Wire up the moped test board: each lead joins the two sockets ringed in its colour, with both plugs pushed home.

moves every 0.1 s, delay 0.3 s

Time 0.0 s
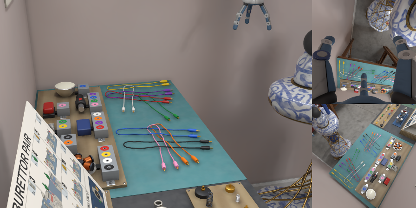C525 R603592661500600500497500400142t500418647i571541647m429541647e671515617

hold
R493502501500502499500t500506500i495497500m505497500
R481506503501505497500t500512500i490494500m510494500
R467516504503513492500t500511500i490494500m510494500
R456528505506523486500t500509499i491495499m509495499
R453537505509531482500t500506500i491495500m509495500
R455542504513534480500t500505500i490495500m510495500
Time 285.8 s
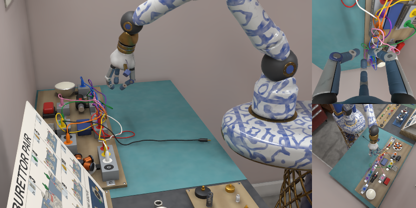C525 R473628568486596523405480523024t500480647i517510647m483510647e551533527

R553518471491497467500
R552520472490497469500
R552523472489497471500e481520495
R551526473489498473500
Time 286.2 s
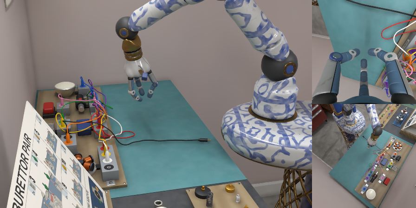C525 R497634556530594514405527517024t500480647i517510647m483510647e547536526

R549529474490499475500
R545533478491499479500
R539535482492500484500
R527530488495500490500
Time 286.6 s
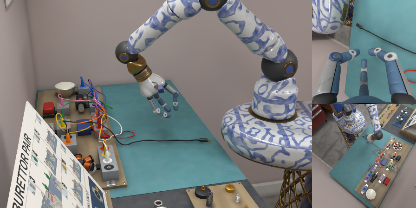C525 R519645544563578503423563508024t500480647i517510647m483510647e540544524

R515521495
R507511498
hold
hold
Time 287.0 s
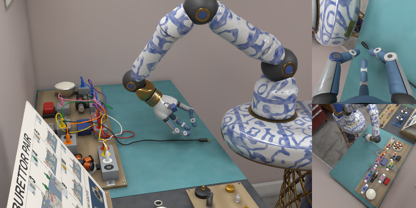C525 R532657539575566498434575502024t500480647i517510647m483510647e534552522

hold
R507507501500501501500
R514513501
R515514501
R512513500500501500500
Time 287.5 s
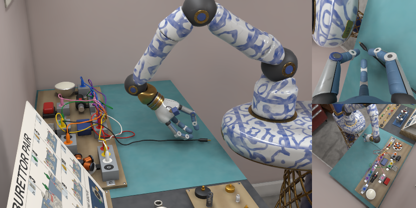C525 R533658539574567498433574502024t500480647i517510647m483510647e533553522

R507517500
R504519500
R503516500i502506502m498506502e494511496
Ri503513505m497513505
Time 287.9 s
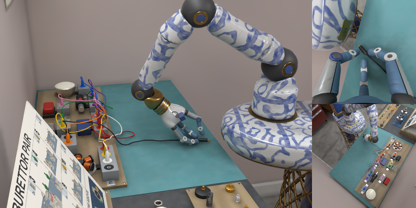C525 R538664539574567497433574503021t500480647i516506646m483507646e532555523

R503509499i505518506m496518506
Ri506520507m495520507
Rt500493500i489506501m511506501
Rt500488499i478499487m522499487
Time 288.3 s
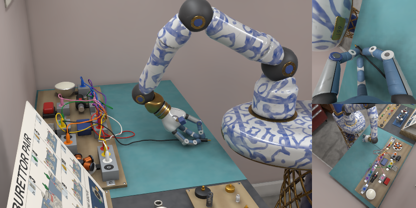C525 R538667539574567496433574503018t500479647i515496642m486497642e531556522

Rt500485498
Rt500492500i483502490m516502490
Rt500503501i485504492
Rt500508501
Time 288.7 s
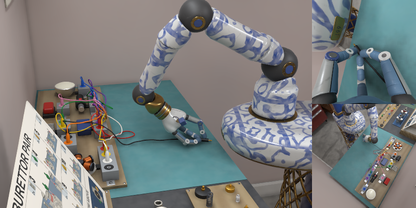C525 R538668539574567497433574503020t500468646i507491637m493492637e531557522

hold
hold
hold
hold
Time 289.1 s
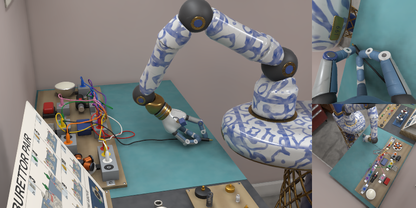C525 R538668539574567497433574504019t500470647i507491637m493492637e531557521

hold
R500493498
R497481495499500501500
R488467488497499507500t500503500i484501491m515500491
R478459481495498514500i483499489m516498489
R470458474493497520500t500501500i482499488m517498488
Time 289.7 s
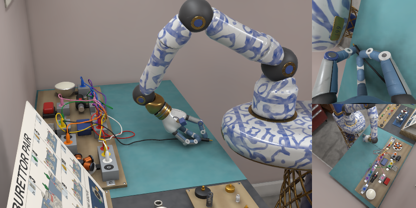C525 R538666538574568497433574503014t500472647i507494638m493495638e533554521

R466461470492497523500m518498488
R463466467492496526500i481498487
R462470466493495529500t500501499
R460474464493495531500
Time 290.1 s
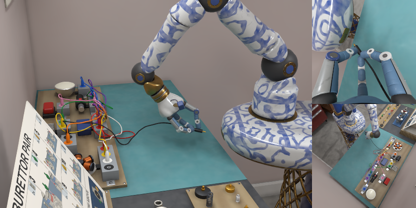C525 R528650529556582493417556495013t500474647i507495638m494495638e548536523

R460477464494494532500
R459481463496494532500
R458484462497494532500
R456488461498494532500
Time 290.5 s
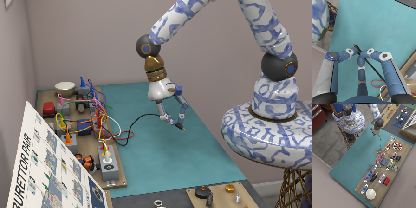C525 R510637514518597486402516485012t500474647i507495638m494495638e564525525

R455492461499494531500
R455499461500495529500
R456506462501496526500
R460517467501497521500
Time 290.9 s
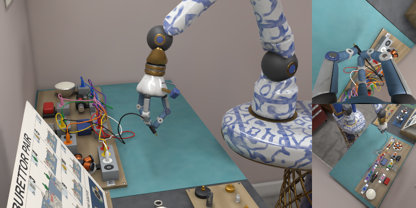C525 R491631497475595482407471476012t500474646i507495638m494495638e570523523

R466526473501498515500
R478527484500499509500
R489522493
R496513499
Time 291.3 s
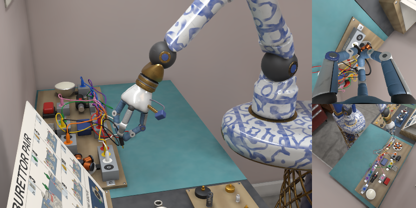C525 R472634482446582481423443471012t500474646i506495638m494495638e562530512

hold
hold
hold
hold
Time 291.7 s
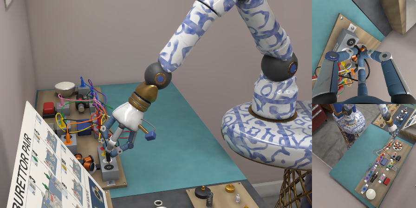C525 R468641479442579480427439470012t500474646i506495638m494495638e557534511

hold
hold
hold
hold
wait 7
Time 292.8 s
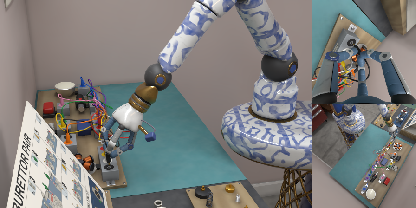C525 R468642479442579480427439470012t500474646i506495638m494495638e557534511

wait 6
R501502502501500504500
R502504504501500507500
R502504503500500505500
R501504501500500502500
R500504500
R500505500
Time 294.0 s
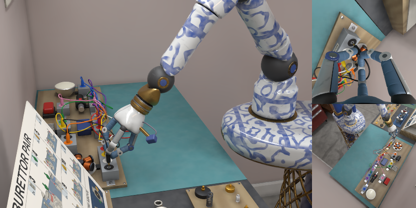C525 R468643480438576481430435470012t500474646i506495638m494495638e557534511

R500505500
R501505500
R501504500
hold
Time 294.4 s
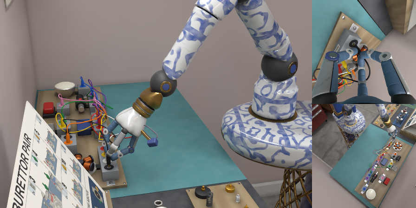C525 R468644480437575481431434470012t500474646i506495638m494496638e556535510

hold
R500503500
hold
hold
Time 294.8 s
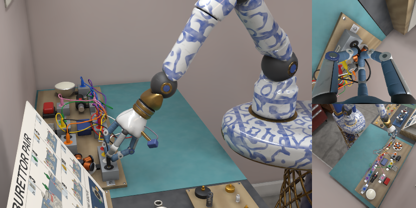C525 R468645480437575481431434470011t500474646i506495638m493496638e556535510

hold
hold
hold
hold
